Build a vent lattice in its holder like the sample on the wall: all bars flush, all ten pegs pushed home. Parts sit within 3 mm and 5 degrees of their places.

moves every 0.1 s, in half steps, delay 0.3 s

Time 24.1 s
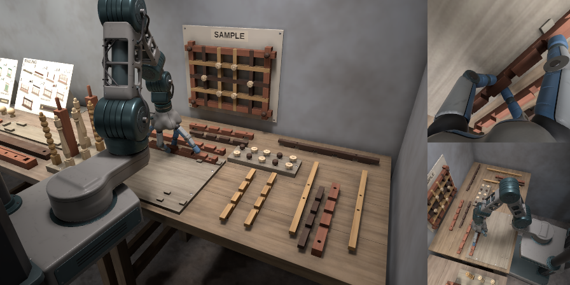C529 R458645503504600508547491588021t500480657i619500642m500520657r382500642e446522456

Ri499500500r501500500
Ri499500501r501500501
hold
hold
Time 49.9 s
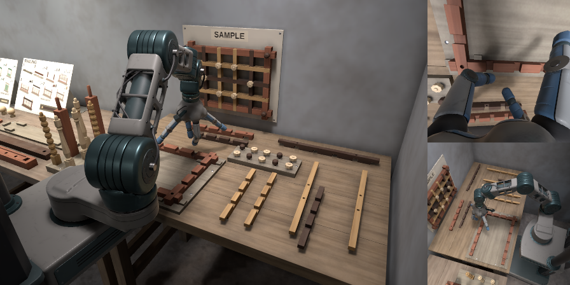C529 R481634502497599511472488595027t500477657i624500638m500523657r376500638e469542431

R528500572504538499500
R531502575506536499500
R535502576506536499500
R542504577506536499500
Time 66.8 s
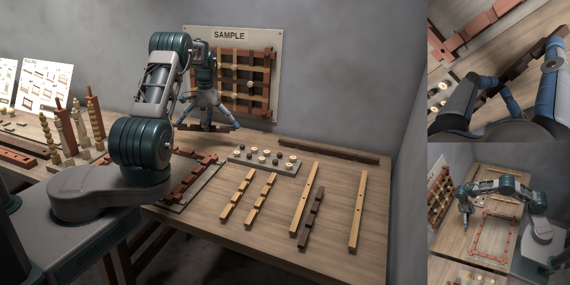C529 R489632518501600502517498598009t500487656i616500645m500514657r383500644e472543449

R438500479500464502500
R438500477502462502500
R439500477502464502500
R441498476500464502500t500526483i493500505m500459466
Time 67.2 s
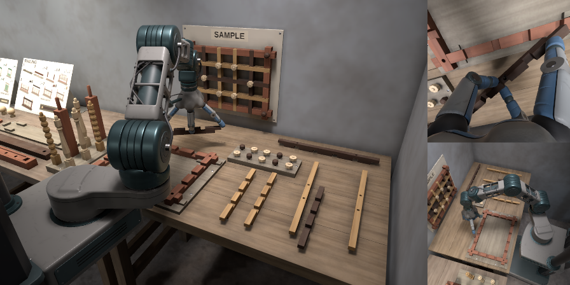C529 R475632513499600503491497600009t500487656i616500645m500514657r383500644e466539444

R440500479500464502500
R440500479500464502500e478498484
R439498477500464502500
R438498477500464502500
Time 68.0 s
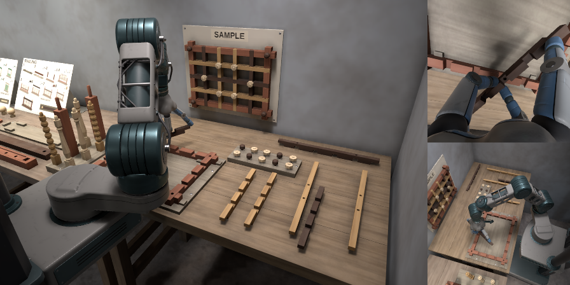C529 R448632503495600504440494580009t500486656i616500645m500514657r383500644e456534436

R433504476500466502500
R438508477498472502500
R444512480498476502500
R458518485500482502500
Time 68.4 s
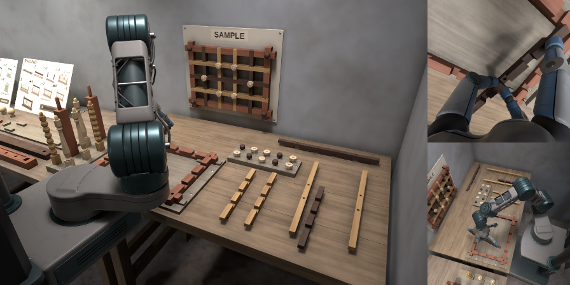C529 R434633498493600503421493561009t500486656i616500645m500514657r383500644e451533434

R473522490500490502500
R489516494500496502500
hold
hold
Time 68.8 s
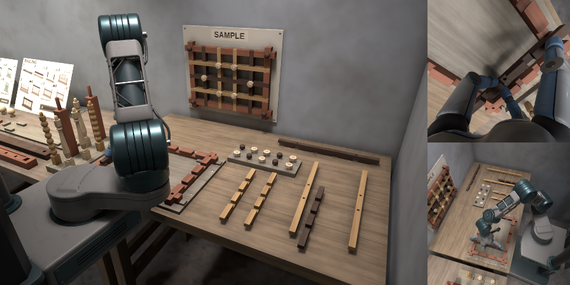C529 R423636494492600502413492548009t500486656i616500645m500514657r383500644e448533435

hold
R500502502500500502500
R502506500503500505500
R504510499506500509500
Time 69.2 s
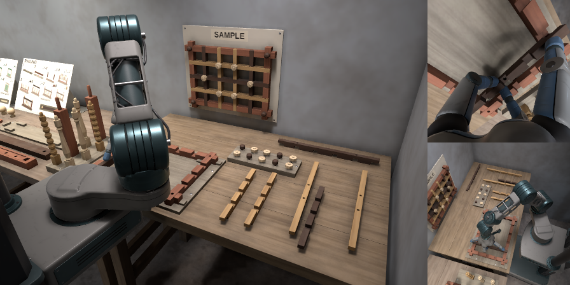C529 R422637494491600502412491547009t500486656i616500645m500514657r383500644e447533435

R502510498
R502510500
R500510500t500525484i493500505m500459465
R500510500
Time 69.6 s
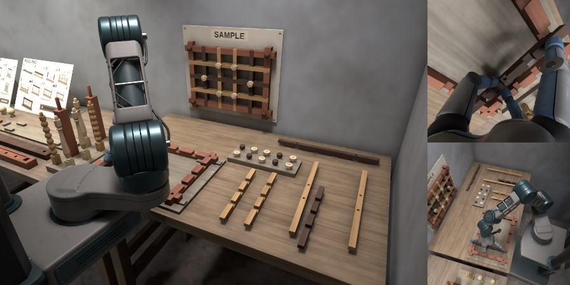C529 R423639494487599505413486547009t500486656i616500645m500514657r383500644e449533434

R500510500
R500512500
R504508499
R505504497
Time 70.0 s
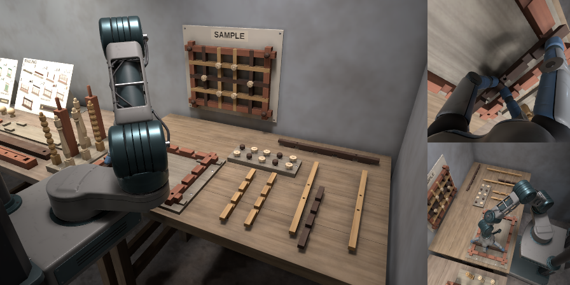C529 R423641494487599505413486547009t500486656i615500645m500514657r383500644e449534435

R507502496
R505502495
R505502497e500506492
R507502496499500496500
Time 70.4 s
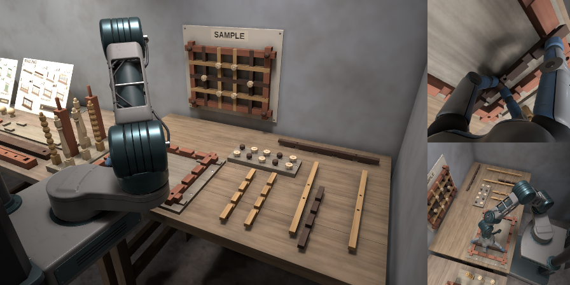C529 R423642493487599505413486547009t500486656i616500645m500514657r383500644e449534435

R507504496496500493500
R504508499494500491500
R502512500496500491500
R500512500496500493500
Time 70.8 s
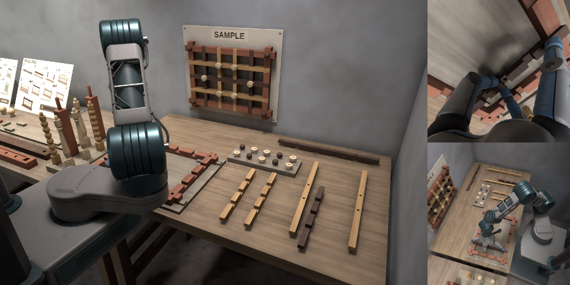C529 R424643493488599504413487547009t500487656i615500645m500515657r383500644e448535435

R500512500497500495500
R500510500
hold
hold
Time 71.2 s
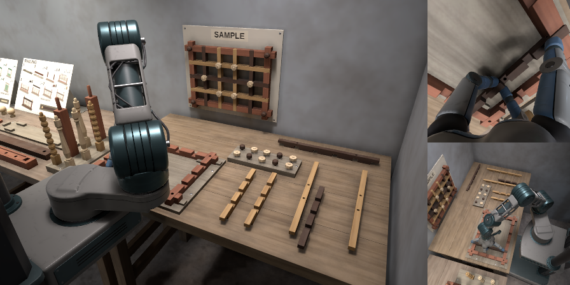C529 R423645493493600501412493547009t500487656i615500645m500515657r383500644e446537438

R502502500
Rt500518489i495500503m500467475r505500504
Rt500506497i498500501m500488494r502500501
Rt500499500i500500501m500501500r501500500
Rt500497500m500503500r501500500
Rr500500501
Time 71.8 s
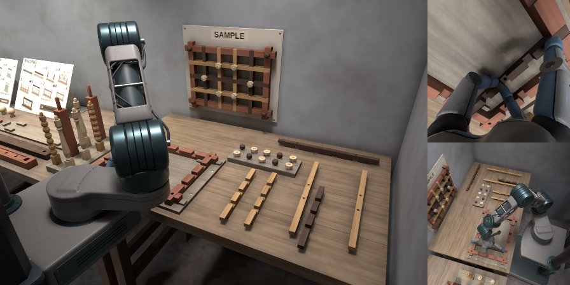C529 R423645493494600501412494547010t500486656i616500645m500515657r383500644e446537438

R500500498i500500499r501500501
Ri498500501
Ri497500502r501500500
Ri498500501r501500501
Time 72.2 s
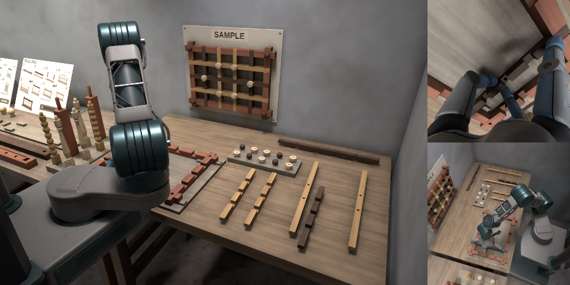C529 R424645493494600500412494548016t500483656i617500645m500518657r382500643e446537438

Rm500499499
hold
hold
R500492500
R502482500t500499500i498500502m500500499
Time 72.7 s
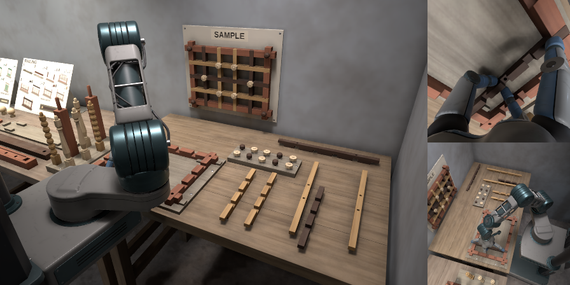C529 R424645493494600501412494547016t500483656i616500645m500518657r382500644e446537438

R509468496i499500501
R520460489m500501500
R546462475t500498501i504500496m500502501r497500497
R572470464500500498500t500498501i507500494r495500496
